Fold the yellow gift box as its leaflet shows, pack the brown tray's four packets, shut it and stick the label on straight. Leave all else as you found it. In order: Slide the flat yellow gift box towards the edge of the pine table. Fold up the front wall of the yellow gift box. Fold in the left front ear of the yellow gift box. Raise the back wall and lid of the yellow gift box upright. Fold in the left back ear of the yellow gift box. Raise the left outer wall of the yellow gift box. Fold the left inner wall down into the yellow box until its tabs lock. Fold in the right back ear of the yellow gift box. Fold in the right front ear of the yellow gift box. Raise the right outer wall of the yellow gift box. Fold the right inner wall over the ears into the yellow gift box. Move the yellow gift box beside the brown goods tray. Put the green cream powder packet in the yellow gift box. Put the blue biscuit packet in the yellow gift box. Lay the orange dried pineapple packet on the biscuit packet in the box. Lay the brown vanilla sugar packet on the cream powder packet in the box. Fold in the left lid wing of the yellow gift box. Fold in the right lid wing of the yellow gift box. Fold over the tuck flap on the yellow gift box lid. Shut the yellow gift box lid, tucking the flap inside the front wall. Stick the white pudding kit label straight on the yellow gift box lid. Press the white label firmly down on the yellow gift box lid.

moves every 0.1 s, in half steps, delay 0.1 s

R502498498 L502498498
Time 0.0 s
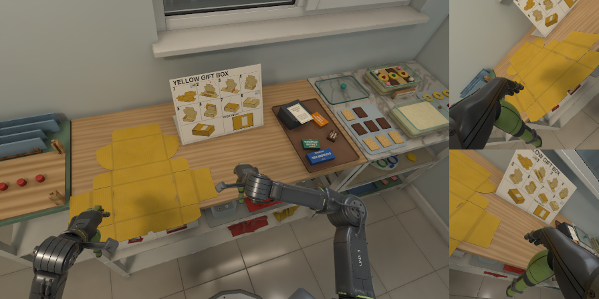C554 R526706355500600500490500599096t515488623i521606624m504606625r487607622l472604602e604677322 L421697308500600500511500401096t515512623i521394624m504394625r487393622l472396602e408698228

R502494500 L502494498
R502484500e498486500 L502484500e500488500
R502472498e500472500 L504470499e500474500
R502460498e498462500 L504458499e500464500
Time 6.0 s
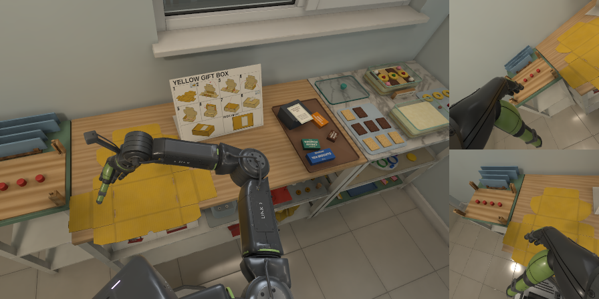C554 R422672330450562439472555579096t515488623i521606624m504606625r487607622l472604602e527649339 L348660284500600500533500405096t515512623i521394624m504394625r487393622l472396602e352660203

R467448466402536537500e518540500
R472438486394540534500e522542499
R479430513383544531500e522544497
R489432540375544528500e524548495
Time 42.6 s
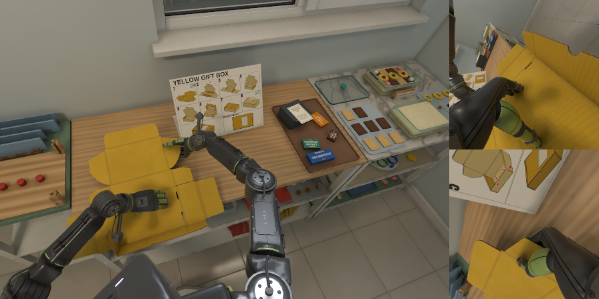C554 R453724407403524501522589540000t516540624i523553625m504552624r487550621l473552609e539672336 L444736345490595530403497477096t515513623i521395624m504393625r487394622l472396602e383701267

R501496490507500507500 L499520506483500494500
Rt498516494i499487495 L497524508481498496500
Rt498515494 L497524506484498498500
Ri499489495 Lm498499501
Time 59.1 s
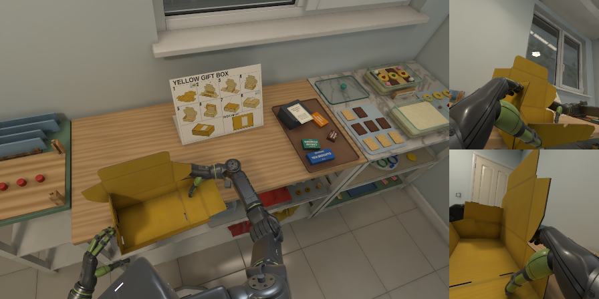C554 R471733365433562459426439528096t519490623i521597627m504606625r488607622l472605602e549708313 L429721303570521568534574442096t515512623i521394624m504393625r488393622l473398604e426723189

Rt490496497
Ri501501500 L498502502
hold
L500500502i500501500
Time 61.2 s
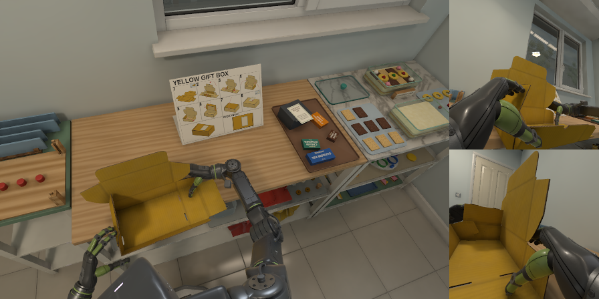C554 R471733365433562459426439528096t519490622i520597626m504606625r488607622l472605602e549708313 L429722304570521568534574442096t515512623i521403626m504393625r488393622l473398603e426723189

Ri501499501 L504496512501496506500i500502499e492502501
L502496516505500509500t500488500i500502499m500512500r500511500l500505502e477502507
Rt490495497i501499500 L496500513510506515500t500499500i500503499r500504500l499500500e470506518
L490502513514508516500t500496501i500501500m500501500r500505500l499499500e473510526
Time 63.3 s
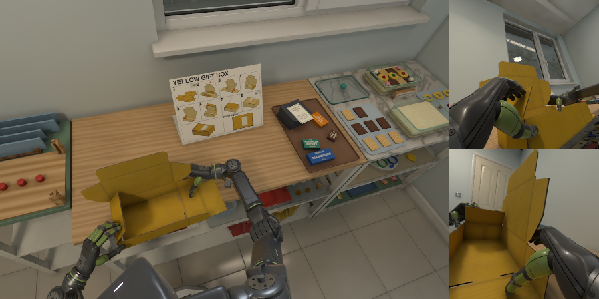C554 R471733365433562459426439528096t519490622i521598626m504606625r488607622l472605602e549708313 L427721311566533567505588452070t515495625i521410626m504410625r488409622l473407608e416726198

Lt500501500
hold
Ri501498501
Lt500498500i500501500
Ri501498500 Lt500496500i500502500m500501500
hold
Ri501499500 Lt500498500
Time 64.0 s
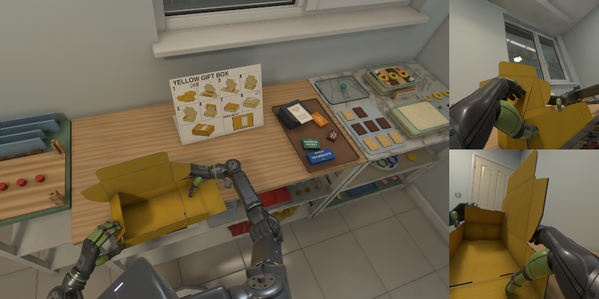C554 R471733365433562459426439528096t519489622i521598626m504606625r488607622l472605602e549708313 L427721310566533567505588452069t516494625i521410626m504410625r488409622l473407608e416726198

Ri500498501 Lt499500500i500501500
Ri500499501
Ri500498500 Lt499501500m500499500
Ri501498500
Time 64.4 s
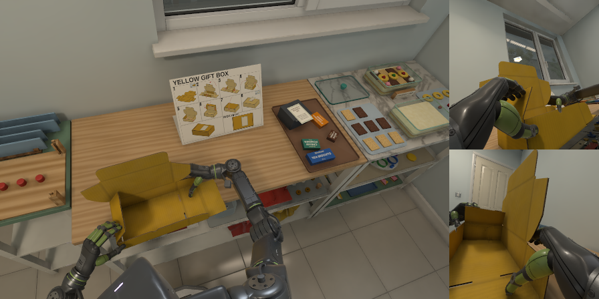C554 R471733365433562459426439528096t519489622i521599626m504606625r488607622l472605602e549708313 L427721310566533567505588452069t516494625i521410626m504411625r488409622l473407608e416726198

Ri501499500 Lt499501500i501500500
hold
hold
hold
Lt499501500
hold
hold
Lt500499500i500501500
Lt500497500i500502500m500501500
hold
Lt500499500i500501500
hold
Lt499500500m500499500
Lt499501500
hold
Ri501500500
hold
hold
Li501500500
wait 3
Ri501499500
hold
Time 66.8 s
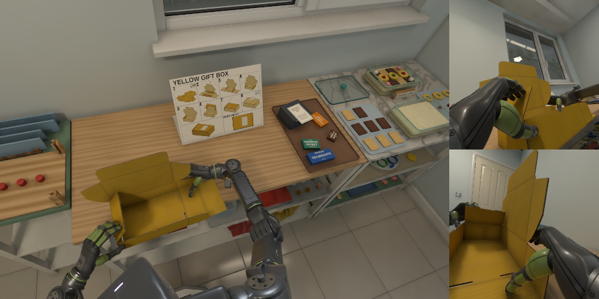C554 R471733365433562459426439528096t519490622i521598626m504606625r488607622l472605602e549708313 L427721311566533567505588452071t516495625i521409625m504410625r488409622l473407608e416726198

hold
L512502515484490514500
L523506523469480528500
Ri501498501 L521506519476480531500i499501500
L514506512485484526500t499489499i499510500m500510500r500515500l500513502e430474487
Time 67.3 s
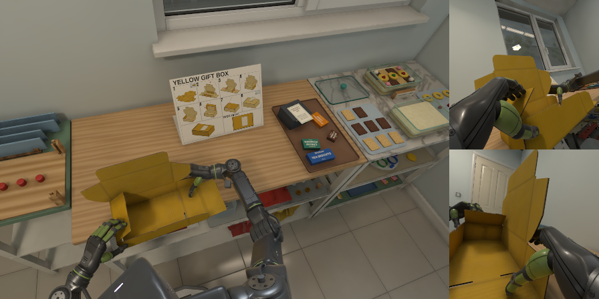C554 R471733365433562459426439528096t518490622i521598626m504606625r488607622l472605602e549708313 L430723313555550567499581441072t516497625i522409625m504410625r488409622l473407608e411724195

Ri501497501 L513510508489486522500l500515501e441478494
L515508508493488521500e488496500
L513510508494488529500t498494500i500503500e549518502
Ri501498500 L513520508492490543500e587530505
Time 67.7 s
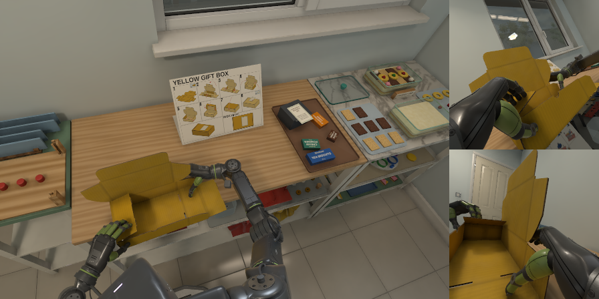C554 R471733365433562459426439528096t518489622i521598626m504606625r488607622l472605602e549708313 L432724314538563568491575435058t517491624i521418625m504418625r488424622l473422609e401720193

L509530505489494556500
Ri501499500 L500534500488500560500
L492532497484506561500t497499500
L487526492479512557500
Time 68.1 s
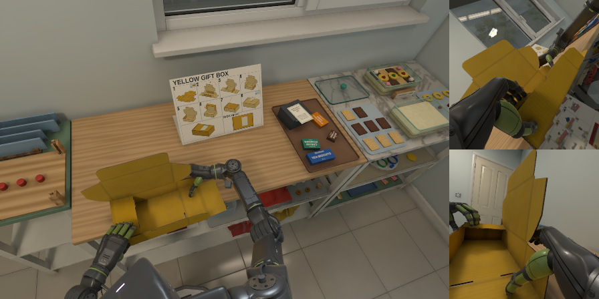C554 R471733365433562459426439528096t518490622i521598626m504606625r488607622l472605602e549708313 L433730314508577563465561429054t518487624i521417625m504418625r488423622l473422609e416724194

Ri500498501 L484520488475520554500
L482514484468526549500e446506553
L484508486468522534500r500501500
L491504491482512516500
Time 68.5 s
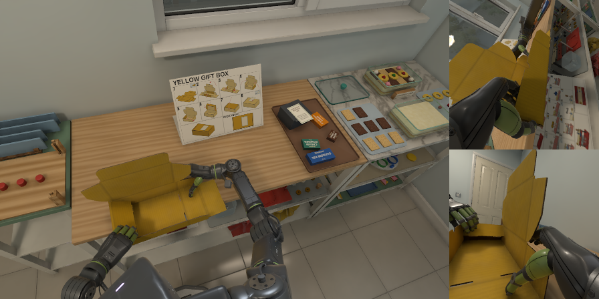C554 R471733365433562459426439528096t518490622i521598626m504606625r488607622l472605602e549708313 L429733310485587548437529428054t516486624i521417625m504418625r487423622l473422609e410726202

Lt500511500i500491500m500491500r500488500l500485499
Ri501499500 Li500490500m500489500r500487500
Lt500508500i501491500m500490500r500486499l500490499
Ri501500500 Lm500494500r500495499
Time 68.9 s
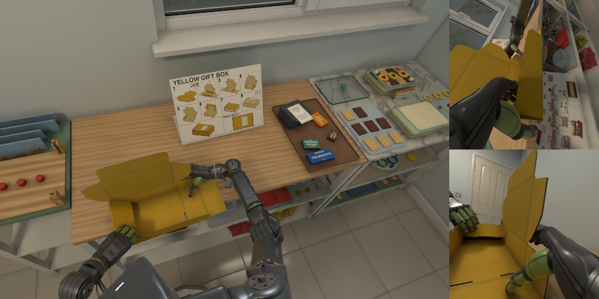C554 R471733365433562459426439528096t519490622i521598626m504606625r488607622l472605602e549708313 L428733309483588544434523429073t515496624i520408625m504408625r487411622l473408608e407726206

R500500502500500500500 L500500502m500501500r500499500
Li501501500m500503500r500502500
Li501503500
R500502498i501500500 Li500503500m500503500
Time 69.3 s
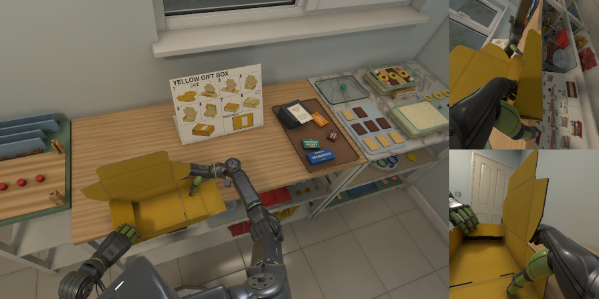C554 R471733365434563458425440529096t515488622i521598626m504606625r488607622l472605602e549708314 L428733310483588544434523429076t515497624i521405625m504407625r487408622l473407608e407726206

Li500504500
Ri501501500 Li500504501m500503500
Rt493497498 Li500504501
R500504498
R499512496503500506500i501500500 L499500496i500504500m500502500
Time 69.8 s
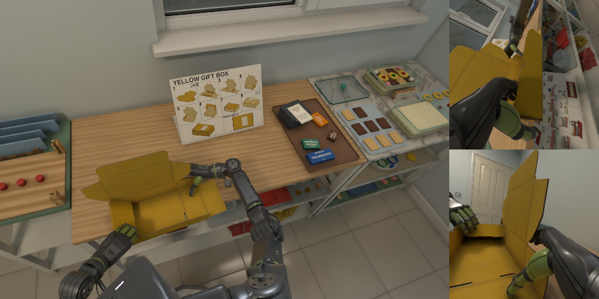C554 R471733365434563459425440529096t515488622i521600626m504606625r488607622l472605602e549708314 L428733310483588544434523429074t515497624i521407625m504409625r487409622l473407608e407726206

R497520494505500507500 L499502496
R497522494t493497498i501500499 Li500504500
L498502498
hold
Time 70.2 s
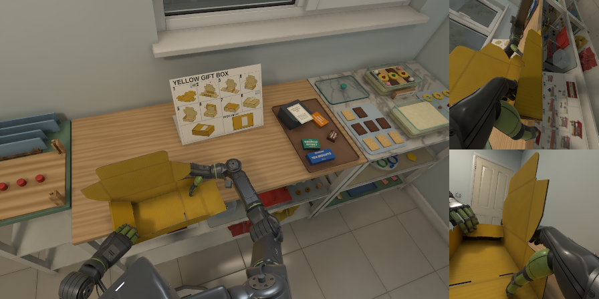C554 R472733365433562460426438528096t517489622i521600626m504606625r488607622l472605602e548708314 L428733309483588544434523429073t515497624i521409625m504410625r487409622l473407608e407726206

Li500504501m500501500
Ri500498501
Ri500497501
Ri500496502
Ri500495502
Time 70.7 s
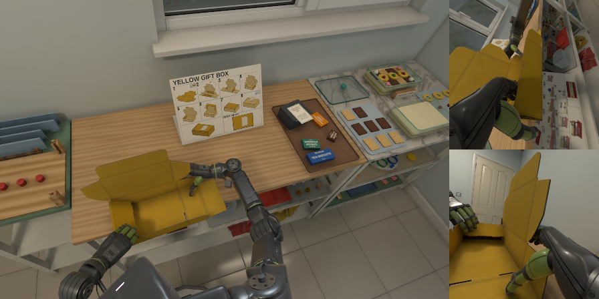C554 R472733365433563460426439527096t518490622i521600625m504606625r488607622l472605602e548708314 L428733309483588544434523429073t515497624i521409626m504410625r487409622l473407608e407726206

Ri500494501
Ri501495501
Ri501497500 Li501505500
Lm500501500
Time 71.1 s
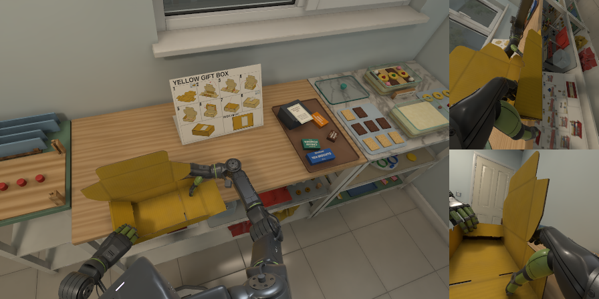C554 R471733365433562460426439527096t518489622i520597626m504606625r488607622l472605602e548708314 L428733309483588544434523429073t515497624i521409626m504410625r487409622l473407608e407726206

Lm499500500
Ri501497501 Lm500499500
Ri501496501
Ri501497501
Ri501498501
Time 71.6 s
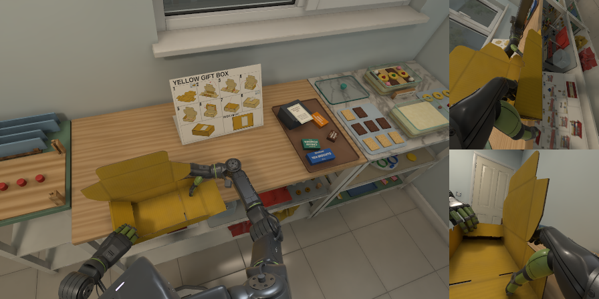C554 R471733365433563460426439527096t518489622i521596626m504606625r488607622l472605602e548708314 L428733309483588544434523429073t515497624i521410625m504409625r487409622l473407608e407726206

hold
Rt490496498i501499500
Ri501499500
Ri501500500 Li500504500
hold
Ri501500500
Ri501500500
Ri501501500
hold
Li500503501
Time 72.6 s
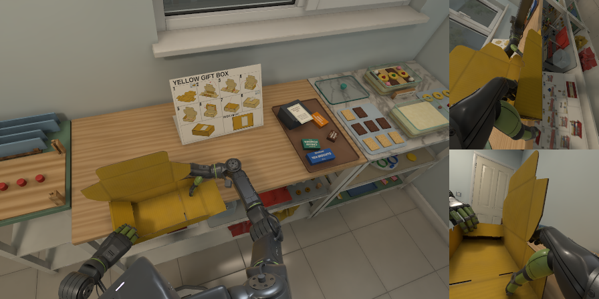C554 R472733365433563460426439527096t518490622i521599626m504606625r488607622l472605602e548708314 L428733309483588544434523429073t515497624i521410625m504409625r487409622l473407608e407726206

Ri500500499
Ri500501499
hold
Ri501499501
Ri501497501
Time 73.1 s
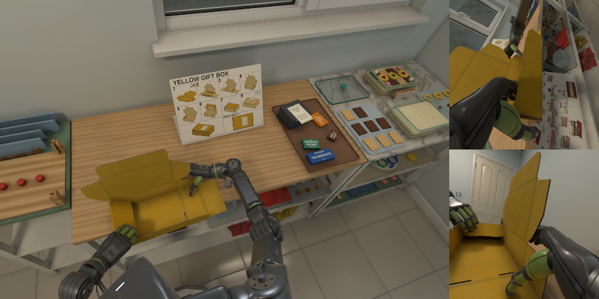C554 R472733365433563460426439527096t518490622i520600625m504606625r488607622l472605602e548708314 L428733309483588544434523429073t515497624i521409626m504409625r487409622l473407608e407726206

Ri501498501
hold
hold
Li501504500
hold
hold
Ri501498500
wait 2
Ri501498501 L490502503490510501500t500495500i500502500m500505500r500505500l500505501
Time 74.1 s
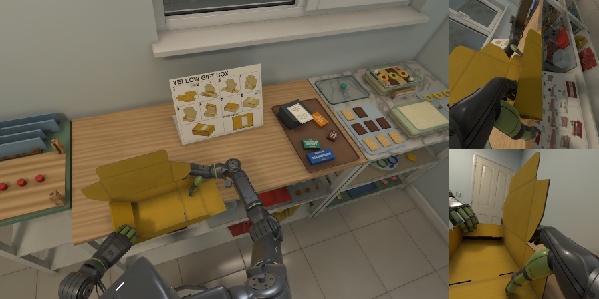C554 R472733365433563460426439527096t518489622i521599626m504606625r488607622l472605602e548708314 L428733309483588544434523429073t515497624i521409625m504409625r487409622l473407608e407726206

L483500506482522500500i500501500
Rt490496498 L481500511480526501500t500495500m500499500r500505500l500506501
L485500512480526499500t500496500m500499500r500505500l500505500
L488500514478526499500t500496500r500505500l500505500
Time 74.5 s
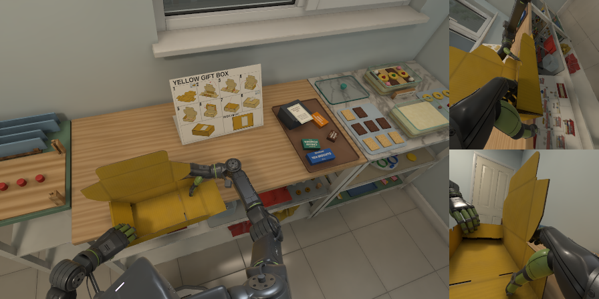C554 R471733365433563460426439527096t518489622i521600626m504606625r488607622l472605602e548708314 L426734310489593535424515437067t515492624i521409625m504410625r487414622l473414609e397724214

L490500513478526499500t500496500r500499500l500504500
L492500515478524499500t500496500r500498500l499504500
Ri500498500 L492502515478524499500t500496500l500504500
Ri500499500 L492502515480524499500t500496500l500504500
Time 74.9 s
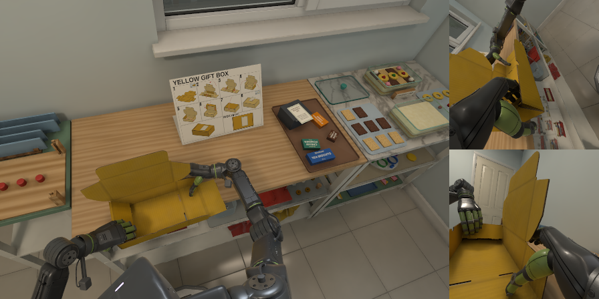C554 R471733365433563460426439527096t518489622i521599626m504606625r488607622l472605602e548708314 L424734313496598521413507451063t515487624i521410625m504410625r487414621l473420609e388721228

L494502513480524501500t500496500l500505500
L493502511484518500500t500497500l500505500
L495504507490512499500t500497500l500505500
L497506504494508499500t500497500l500505500
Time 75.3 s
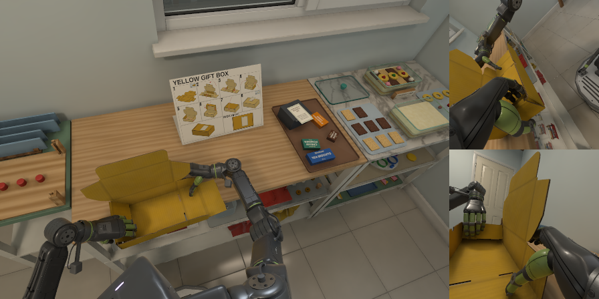C554 R471733366433563459426439527096t518489622i521599626m504606625r488607622l472605602e548708314 L423734315499600508407502464059t515483624i521409625m504410625r487414621l473426609e385717239

Ri501498500 L497506504494506501500l500505500
L492506503494506501500t500497500l500499500
Ri501498501 L490506501494508501500
Ri501498501 L490506499492508499500t499497500
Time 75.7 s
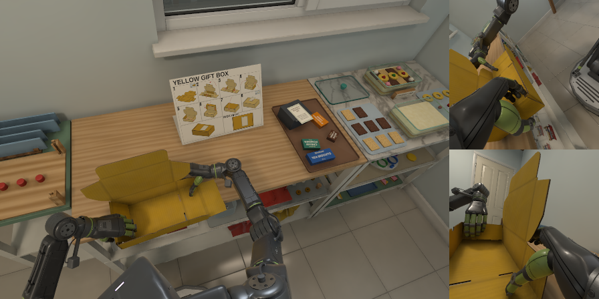C554 R472733366433563460426439527096t518489622i521598626m504606625r488607622l472605602e548708314 L422735315499600504405501470055t516480625i521409625m504410625r487414621l473428609e385716243

Ri501497501 L490506499492506499500t499497500
L490506497
Rt489496498 L491504495t500497500l499500500
L494504497t500497500
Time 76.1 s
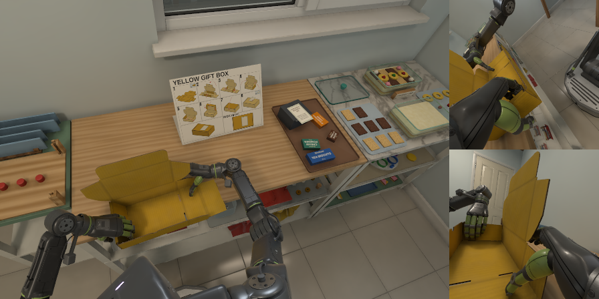C554 R471733366433563459426439528096t518489622i521599626m504606625r488607622l472605602e548708314 L421737315500600500404500473052t515477624i521409625m504410625r487414621l473426609e384715244

L494504497t500497500
Lt500497500l500501500
L496502499t500497500
L498502500
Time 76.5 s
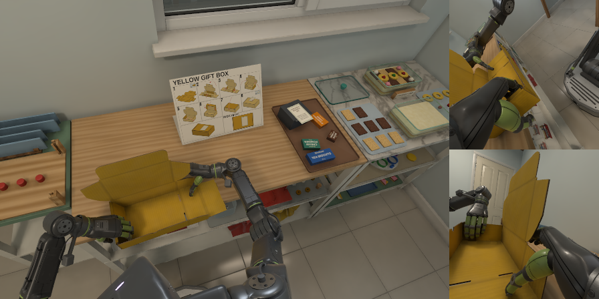C554 R471733366433563459426439527096t518489622i521598626m504606625r488607622l472605602e548708314 L420737314500600500404500473048t515473624i521410625m504410625r487414621l472424609e383715243

Ri500498500 Lt500497500l500501500
hold
Lt500498500
Ri500497501 Lt500498500
Ri500496502
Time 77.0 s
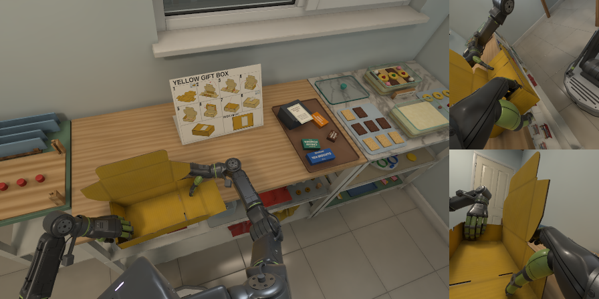C554 R471733366434563459426439527096t518489622i520597626m504606625r488607622l472605602e548708314 L420737314500600500404500473044t515469624i521410625m504410625r487414621l472424609e383715243

Ri501497501 Lt500498500
Ri501498500 Lt500500499i500503500m500501500r500501500l500490500
Ri501500500 Lt501487495i500510500m500505499r500502500
Lt503474488i499518499m500509499r500504500
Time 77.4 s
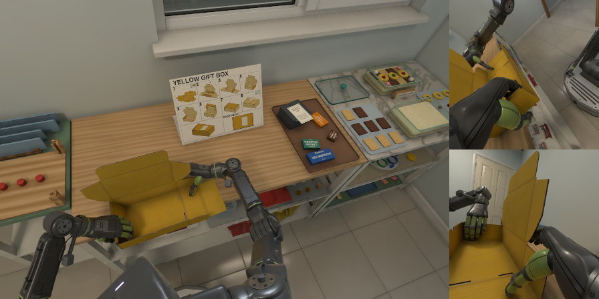C554 R471733366433563459426439527096t518489622i520596627m504606625r488607622l472605602e548708314 L420737314500600500404500473042t515467624i521410625m504410625r487415621l472418609e383715243

Ri501501500 Lt504467483i499524498m500511499r500506500
Lt503479488r500503500l501500500
Rt490496497i501501499 L498500498t502480489i500522497m500508499r500506500l500503501
L496500499t503479489i500522497m500508499r500506499
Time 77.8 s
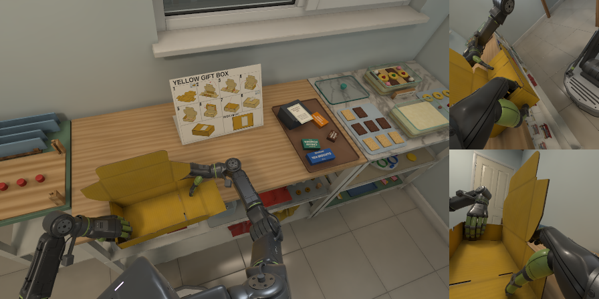C554 R471733366434563459426439527096t518489622i521598626m504606625r488607622l472605602e548708314 L419737314500600500404500473018t517451618i521418625m504419624r487420621l473414609e383715243

L496500499i500522497m500508499
Ri501499501 L496500499t503479488i500521496m500507499r500504500
Ri501497501 Lt503479488i499520495m500506498r500504500l500499500
Ri501498501 Lt503480489i499518496m500505499r500504500
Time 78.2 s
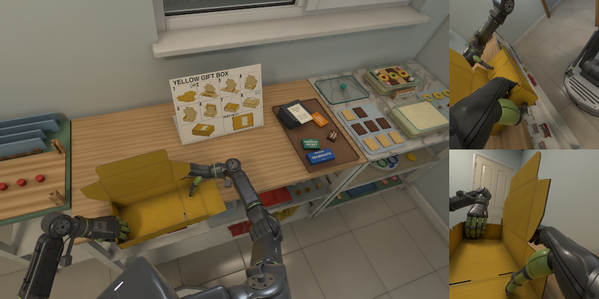C554 R471733365433563459426439528096t519489622i521600626m504606625r488607622l472605602e548708314 L418738314500600500404500473004t517445617i521426625m504426624r488426621l472417610e383715243

Ri501498500 Lm500505499r500504500
Lt503481488i499518495r500501500
Lt503480488i499519495m500506499r500502500
Lr500501500
Ri501498501 Lr500502500
Lt503479487i499520495r500503499
Ri500497501 Lm501506498
Ri500496501
Lm500507498r501504499
hold
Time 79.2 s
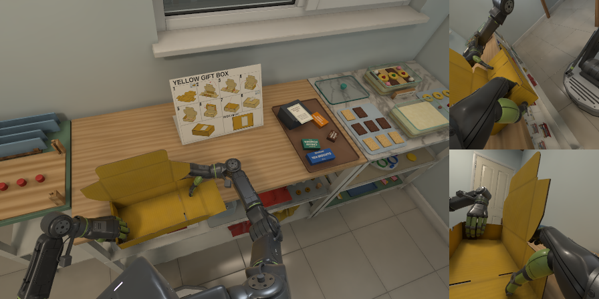C554 R471733365433562460426439528096t519489622i520598626m504606625r488607622l472605602e548708314 L418738314500600500404500473003t517445619i521426625m504427624r488429621l472416610e383715242

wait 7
Ri501497500
hold
Ri501497501
Ri501496502
hold
Ri501497500
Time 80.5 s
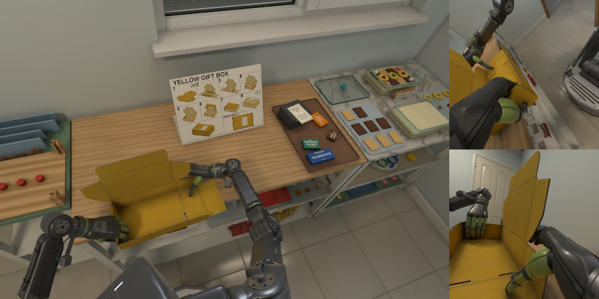C554 R471733365433563460426439528096t519489622i521598627m504606625r488607622l472605602e548708314 L418738314500600500404500473003t517445619i521426625m504427624r488429621l472416610e383715243

Ri501499500
Ri501501499
Ri502505498 Lt502481488i500519495r500504499l500499500
Ri502507498 L501498510488502498500t502485491i500517496m501505498r500503499
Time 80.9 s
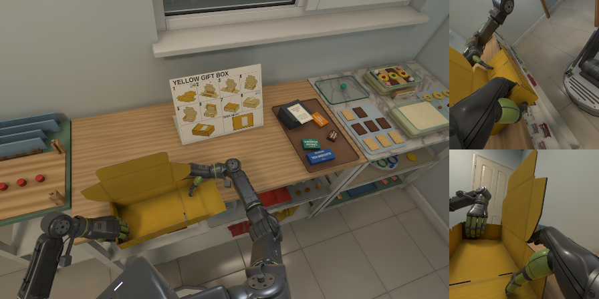C554 R471733365433562460426439528096t519489621i521595627m504606625r488607622l472605602e548708314 L418738314500600500404500473003t517445619i521426625m504427624r488429621l472416610e383715243

Ri502508497 L499498520473506491500t501487493i500515496
Rt490496498i502509497 L499498526466506488500t500489494i499514497m500504499r500502500l500499500e505476566
Ri502509497 L499498526466506488500t499488494i499513497m500502499e492464566
Ri501508497 L499500526466506488500i500511498m500501500r500499501e488456564
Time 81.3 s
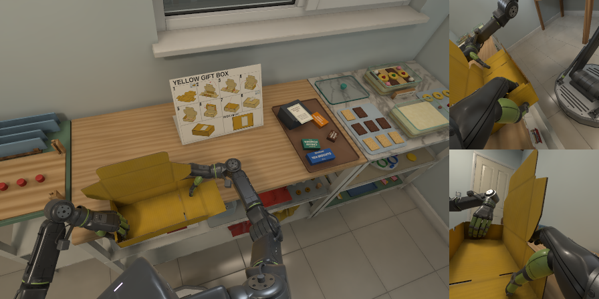C554 R471733365433563460426439528096t518489622i521601626m504606625r488607622l472605602e548708314 L418737316506598480403502477004t518447620i521428625m504429623r488431621l472414610e383712252

Ri501507497 L499500526466506488500i500509498l500499500e492454566
Ri501506498 L501500522470504490500t498485492i500509498r500502500e497460553
Ri501506498 L502500514477500491500m500502500l500499500e499470536
L503502508481498492500r500502500l500498499e504480528
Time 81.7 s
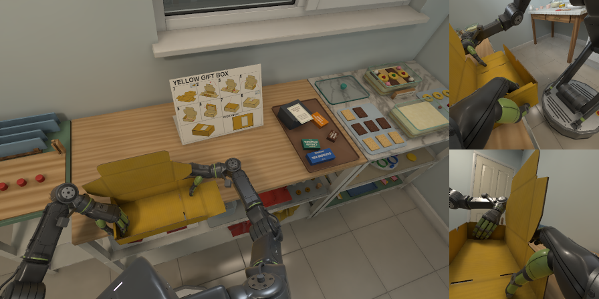C554 R471733366434563460426439527096t518488621i521607624m504606625r488607622l472605602e548708314 L417737319513590459402505481005t518450621i521430625m504430623r488432621l472413610e381702264

L503506506479498495500t498482491i500506499r500499500e508484527
Ri501500500 L503510508475498493500t499480490r500497500
Ri501498501 L501512506473496493500t500478489m500501500r500501500l500497499e516486532
L501516504471496492500t502479490i500509498e520488532
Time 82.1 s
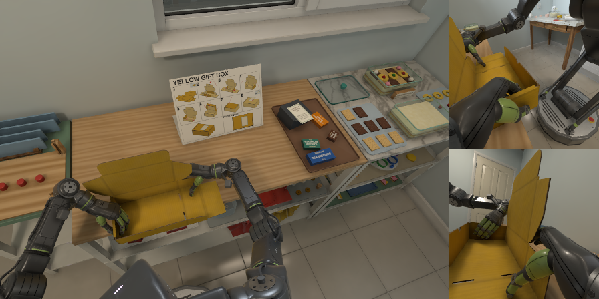C554 R472733365434563460426439527096t516488621i521610623m504606625r488607622l472605602e548708314 L417736320515585450402507481006t516452623i521431625m504431623r488431621l473414610e382698269

Ri501497501 L501520504467494492500e523488533
Ri502496501 L501522504471494494500
Ri502496501 L498524500r500499500
hold
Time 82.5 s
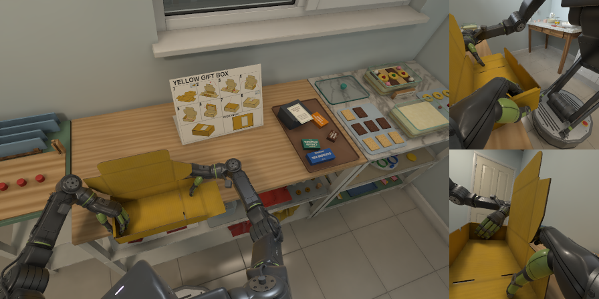C554 R472733365433563460426439527096t516488621i521607623m504606625r488607622l472605602e548708314 L418736320516582445402507482006t516454624i521434624m504432623r488433621l473413610e383695273

Ri502498501 L498524498475492495500
Ri502497501 Lr500501500
Rt493497499i502496502
Ri502494502
Ri502493502
Ri502492502 Lr500499500
